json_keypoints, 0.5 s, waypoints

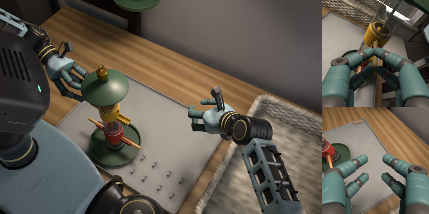R 463 -169 218, 36 70 -61, 89 -46 -1, 23, tips 18 -20 131, 19 20 131, -19 19 131, -19 -20 131. L 338 144 218, -10 -90 -42, -90 -10 43, 0, tips 19 5 131, 19 -9 130, -19 -11 132, -19 10 131. Base. Camera -49 -355 970, 50 31 -81, 54 -84 1
{"right": {"points": [419.9, -252.9, 291.4, 443.7, -158.7, 217.9, 481.9, -178.4, 217.4], "thumb": [18.4, -19.6, 131.1], "index": [18.6, 19.5, 131.1], "middle": [-18.6, 18.9, 131.2], "ring": [-18.6, -19.6, 131.1]}, "left": {"points": [349.5, 252.7, 267.5, 328.9, 143.2, 221.8, 346.9, 145.2, 213.3], "thumb": [18.6, 4.6, 130.8], "index": [18.6, -8.6, 130.2], "middle": [-18.6, -11.3, 131.7], "ring": [-18.6, 9.5, 131.1]}, "base": [0.0, 0.0, 0.000]}

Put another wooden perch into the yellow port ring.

{"right": {"points": [419.7, -253.1, 291.3, 443.5, -158.8, 217.9, 481.8, -178.6, 217.5], "index": [18.6, 20.0, 131.1], "middle": [-18.6, 19.3, 131.3], "ring": [-18.6, -19.7, 131.1]}, "left": {"points": [349.0, 252.2, 264.9, 328.6, 142.7, 219.1, 346.6, 144.7, 210.6], "thumb": [18.6, 4.6, 129.8], "index": [18.6, -6.6, 129.2], "middle": [-18.6, -5.2, 129.6], "ring": [-18.6, 5.5, 129.1]}, "base": [0.1, 0.0, 0.000]}
